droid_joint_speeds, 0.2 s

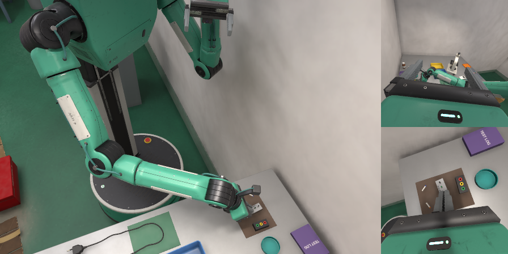R joints 34 15 -26 66 -135 62 -35, 744 -155 44, 39 43 -81, 73 -68 -1, 3. L joints 35 2 -14 143 -131 90 9, 451 13 542, 51 -85 -15, -85 -52 9, 110. Torso joints 788. Camera 819 -626 969, -36 54 -76, 83 56 0

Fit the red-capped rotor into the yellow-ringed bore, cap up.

[0.00, 0.03, 0.00, 0.11, 0.00, 0.07, 0.07, 1.00, 0.00, 0.00, 0.00, 0.00, 0.00, 0.00, 0.00, 0.00, 0.000]
